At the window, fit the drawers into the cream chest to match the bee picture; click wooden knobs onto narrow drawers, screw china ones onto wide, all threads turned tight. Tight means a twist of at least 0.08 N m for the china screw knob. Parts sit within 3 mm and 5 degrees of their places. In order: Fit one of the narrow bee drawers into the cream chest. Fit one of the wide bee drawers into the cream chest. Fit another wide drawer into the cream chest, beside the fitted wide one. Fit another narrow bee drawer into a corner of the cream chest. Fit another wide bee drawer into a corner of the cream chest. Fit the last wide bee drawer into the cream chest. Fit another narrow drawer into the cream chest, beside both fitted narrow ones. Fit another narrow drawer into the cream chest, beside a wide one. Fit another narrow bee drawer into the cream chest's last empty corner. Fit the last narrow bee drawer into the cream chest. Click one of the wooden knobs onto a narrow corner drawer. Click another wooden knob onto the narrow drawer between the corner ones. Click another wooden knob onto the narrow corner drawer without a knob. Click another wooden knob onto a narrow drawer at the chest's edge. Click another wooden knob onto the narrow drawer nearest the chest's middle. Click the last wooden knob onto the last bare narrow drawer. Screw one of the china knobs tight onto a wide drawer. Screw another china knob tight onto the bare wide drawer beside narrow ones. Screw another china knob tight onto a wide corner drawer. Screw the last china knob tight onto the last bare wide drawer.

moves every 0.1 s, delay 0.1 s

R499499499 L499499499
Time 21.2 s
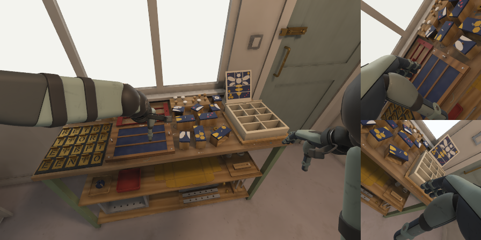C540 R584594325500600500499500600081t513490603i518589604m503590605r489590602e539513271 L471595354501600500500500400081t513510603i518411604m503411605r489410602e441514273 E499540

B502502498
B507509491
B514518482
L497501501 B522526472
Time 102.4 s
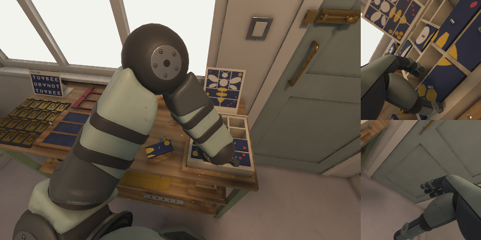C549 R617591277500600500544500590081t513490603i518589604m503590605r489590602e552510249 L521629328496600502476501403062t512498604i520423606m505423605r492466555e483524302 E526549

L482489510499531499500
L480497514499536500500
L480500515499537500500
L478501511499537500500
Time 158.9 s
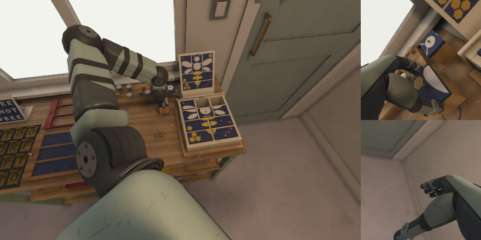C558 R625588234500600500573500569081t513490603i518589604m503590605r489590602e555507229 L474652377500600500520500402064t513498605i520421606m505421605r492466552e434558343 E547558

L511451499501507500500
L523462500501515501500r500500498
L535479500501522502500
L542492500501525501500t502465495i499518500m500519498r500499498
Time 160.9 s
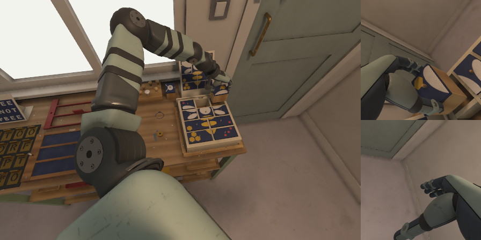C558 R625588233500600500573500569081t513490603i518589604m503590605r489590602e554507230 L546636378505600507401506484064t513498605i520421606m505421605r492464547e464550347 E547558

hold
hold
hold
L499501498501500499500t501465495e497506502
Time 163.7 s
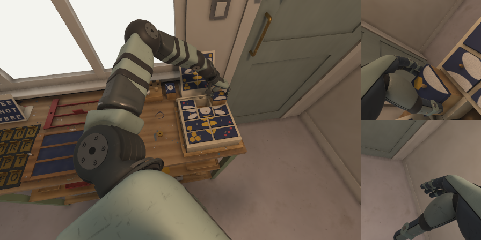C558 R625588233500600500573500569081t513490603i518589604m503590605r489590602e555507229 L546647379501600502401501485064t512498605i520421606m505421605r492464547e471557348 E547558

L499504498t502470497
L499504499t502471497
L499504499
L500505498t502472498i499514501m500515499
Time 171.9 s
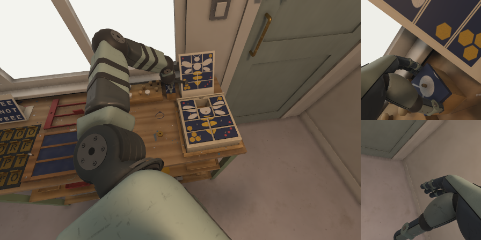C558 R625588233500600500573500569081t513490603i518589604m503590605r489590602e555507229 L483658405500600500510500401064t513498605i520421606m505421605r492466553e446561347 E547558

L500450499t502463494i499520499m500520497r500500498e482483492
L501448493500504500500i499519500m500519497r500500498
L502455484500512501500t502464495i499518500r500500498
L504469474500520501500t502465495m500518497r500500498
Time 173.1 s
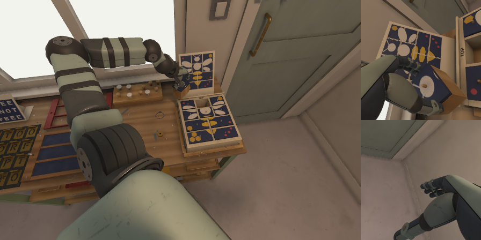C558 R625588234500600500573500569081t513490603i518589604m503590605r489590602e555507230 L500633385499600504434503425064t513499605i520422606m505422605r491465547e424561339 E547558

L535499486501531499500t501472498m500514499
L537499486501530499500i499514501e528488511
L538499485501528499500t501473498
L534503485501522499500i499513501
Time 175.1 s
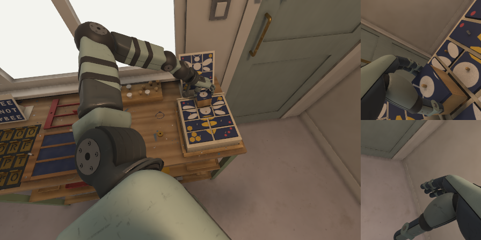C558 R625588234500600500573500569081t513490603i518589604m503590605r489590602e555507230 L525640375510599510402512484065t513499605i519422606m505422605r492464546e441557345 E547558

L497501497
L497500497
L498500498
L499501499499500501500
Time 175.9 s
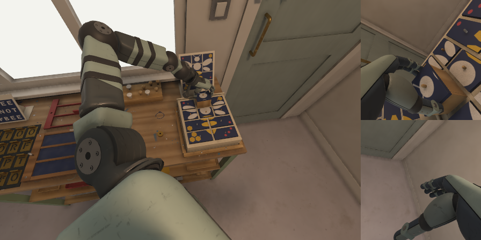C558 R625588234500600500573500569081t513490603i518589604m503590605r489590602e555507230 L525642375507600507402508484065t512499605i519422606m505421605r492464547e443557346 E547558

L502505500497500503500t502473498i500514500
L501507500498500502500
L500508500499500502500
L501506500
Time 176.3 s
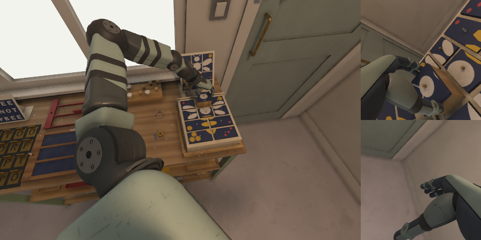C558 R625588234500600500573500569081t513490603i518589604m503590605r489590602e555507230 L526645376503600503401503484065t513499605i520421605m505421605r492464547e448556347 E547558

L500504499500500500500t501475499i499513501m499513499
L500504498
L500503498
L500504499t502474498i499514500
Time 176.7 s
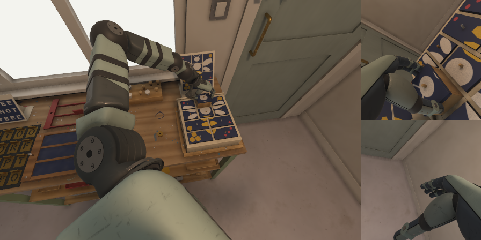C558 R625588233500600500573500569081t513490603i518589604m503590605r489590602e555507230 L526647376502600503401503484065t513499605i520422606m505421605r492464546e450557348 E547558

L500504499t502471498i499515500m500514498
L500505498m500515498
L500504498
L499504499t501472498i499514501m500513499
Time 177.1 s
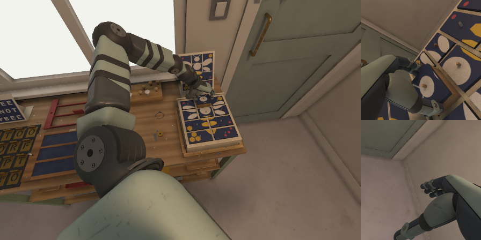C558 R625588233500600500573500569081t513490603i518589604m503590605r489590602e555507229 L527649376502600503401503484065t513499605i519422606m505422605r492464546e450558348 E547558

L499504499
L499505498t501473499
L500505498t501472498m500514498
L500505498t502470497i499516500m500515498
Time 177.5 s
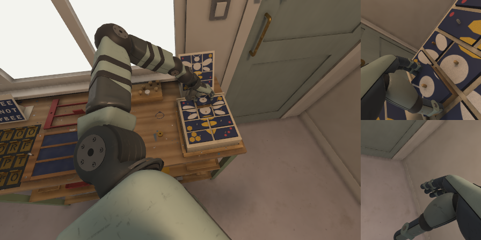C558 R625588233500600500573500569081t513490603i518589604m503590605r489590602e555507230 L526652376502600503401503484065t513499605i519422606m505422605r492464546e451559348 E547558

L499505498t502467496i499517500m500516498
L499504499
L499504499t502468497
Lt501469497i499516500
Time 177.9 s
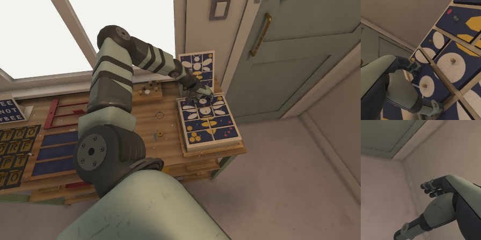C558 R625588233500600500573500569081t513490603i518589604m503590605r489590602e555507230 L526654376502600503401503484064t513499605i519422606m506422605r492464547e452561349 E547558

L500501499
hold
Lt502470497m500515498
Lt501475499i499513501m500513499
Lt500489501i500505501m500505500
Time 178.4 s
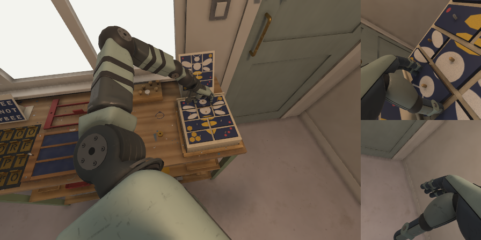C558 R625588233500600500573500569081t513490603i518589604m503590605r489590602e555507230 L527655376502600503401503484065t513499605i519421606m506422605r492464546e453561349 E547558

Lt500501500i500499500m499500500
Lm500499500
Li500499500
Lt500500501m500499500
Lt500502500i500498500m500498500
Lt500503500i500497500m500496500
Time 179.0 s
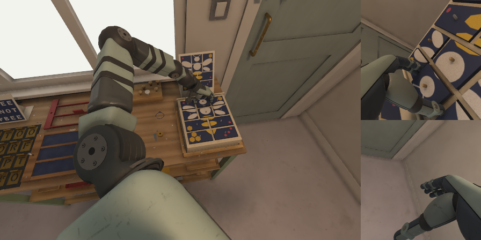C558 R625588233500600500573500569081t513490603i518589604m503590605r489590602e555507230 L527655376502600503401503484069t513502605i520419606m505420605r492464547e453561349 E547558

Lt500504500i500497500m500496500r500501504
Li500498500
Lr500501504
L499498498t500501500r500501505
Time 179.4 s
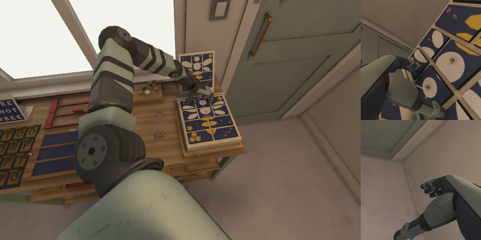C558 R625588233500600500573500569081t513490603i518589604m503590605r489590602e555507230 L527655376502600503401503484077t513505605i520416606m505416605r492465549e453561349 E547558

L499497498
L499485499r500501504
L497470500500499500500
L482470505500496500500r500500501
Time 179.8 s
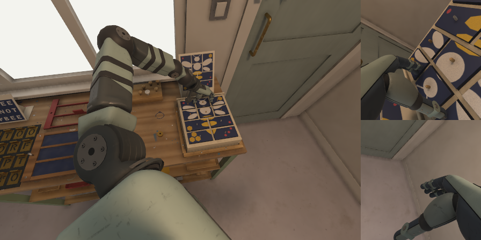C558 R625588233500600500573500569081t513490603i518589604m503590605r489590602e555507229 L526651376502600503401503484078t513506605i520416606m505415605r492466555e450558348 E547558

L461483511500492501500e463500491
L448494516499489501500
L446498517499488500500
L447500517499487501500
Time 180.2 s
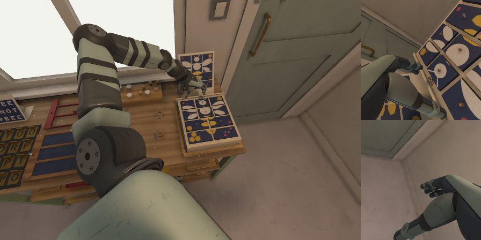C558 R625589233500600500573500569081t513490603i518589604m503590605r489590602e555507230 L510645381502600503404502472078t513506605i520416606m505415605r492466555e433560343 E547558

L448500516499486501500
L449499517499485501500
L450500517500485501500
L451500521500486501500
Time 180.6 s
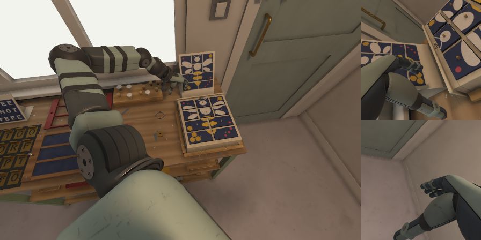C558 R625589234500600500573500569081t513490603i518589604m503590605r489590602e556507230 L492645388501600501410502456078t513506605i520416606m505415605r492466555e420569337 E547558

L452500525499486501500
L453499529499487501500
L456500529499489501500
L469509521500492501500
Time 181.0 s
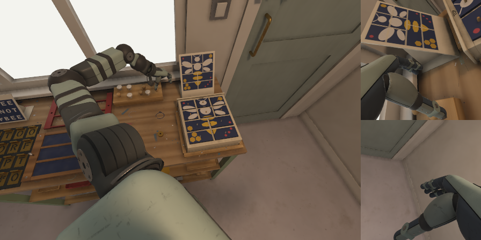C558 R625588234500600500573500569081t513490603i518589604m503590605r489590602e556507230 L473646399501600500421501439078t513506605i520416606m505415605r492466555e414581331 E547558

L483518511500494501500
L493516503
L498506499501499500500
hold
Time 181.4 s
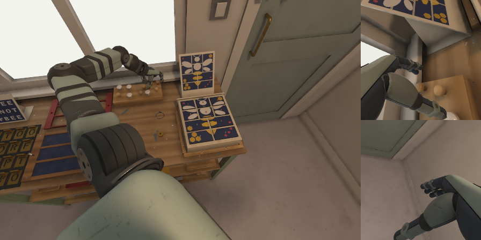C558 R625589233500600500573500569081t513490603i518589604m503590605r489590602e556507229 L463652405500600499427499432078t513506605i520416606m505415605r492466555e416577333 E547558

hold
hold
hold
hold
L500498497
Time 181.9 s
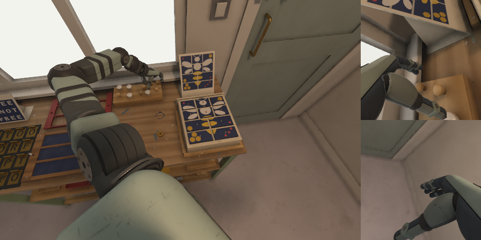C558 R625589234500600500573500569081t513490603i518589604m503590605r489590602e556507230 L464652405500600500427500432078t513506605i520416606m505415605r492466555e415578333 E547558

hold
hold
L499498498
hold
L499500499t500498500i500501500m500503500
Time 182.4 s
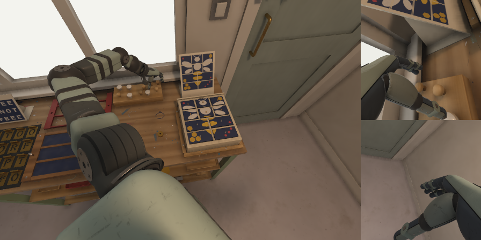C558 R625589234500600500573500569081t513490603i518589604m503590605r489590602e556507230 L464652405500600500427500432078t513506605i520416606m505415605r492466555e415579332 E547558

L499504499500499500500t500494500i500504500m500506500
L499507499t500491500i500507500m500509500
L499509499t500490500i500509500m500510500
L499509499501500500500t500490500i500509500m500511500e508487507
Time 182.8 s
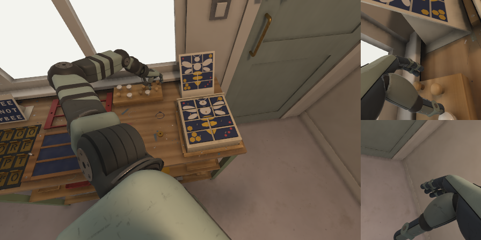C558 R625589234500600500573500569081t513490603i518589604m503590605r489590602e556507230 L464654405500600500427500431064t513499605i520422606m505423605r492466555e416577333 E547558

L499509499t500490500i500509500m500511500e509490507
L499510498t500490500i500509500m500511500
L499509498t500491500i500509500m500505500
L500507498t500498500i500504500m500504500
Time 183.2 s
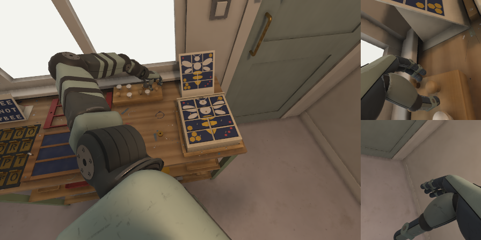C558 R625588234500600500573500569081t513490603i518589604m503590605r489590602e555507229 L463658406500600500427500431040t513487605i520433606m505436605r492466555e419571336 E547558

Lt500497500i500504500
Lt500497499i500504499m500503499
Lt500499500i500503500m500501500
Lt500499500i500501500
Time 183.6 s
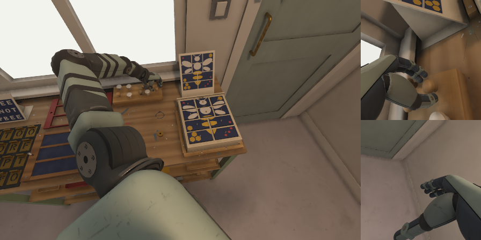C558 R625588233500600500573500569081t513490603i518589604m503590605r489590602e555507229 L463660406500600500427500431030t513482604i520439605m505439605r492466555e421570337 E547558

Lt500498500i500503500m500502500
Lt500495500i500507500m500505500
Lt500495500m500505500
Lt500495500i500506500m500505500
Lt500495500m500505500
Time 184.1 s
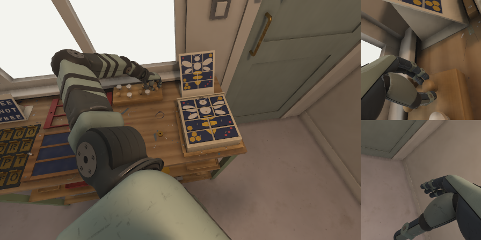C558 R625588234500600500573500569081t513490603i518589604m503590605r489590602e555507229 L463660406500600500427500431021t513478605i520445606m505444605r492466555e421570337 E547558

Lt500497499i500503499m500501499
Lt501484495i499510497m500506497r500500498
Lt503474489i498515494m499511495
L499493498t503476491i498514495m499510496r500500497
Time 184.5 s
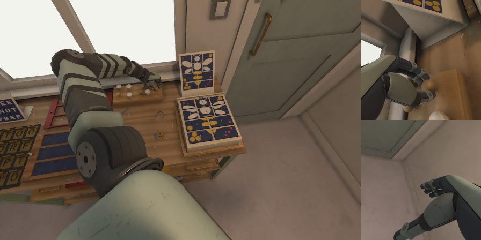C558 R625588234500600500573500569081t513490603i518589604m503590605r489590602e555507229 L463660406500600500427500431016t512475604i520447606m505447604r492466554e421570337 E547558

L500481498i498514495m500510496
L503467497t502479492r500500498e479523484
L509455492t502481493i498512496m500508497r500500498e483526484
L514455484t502483494i497510496m499507497r500500498
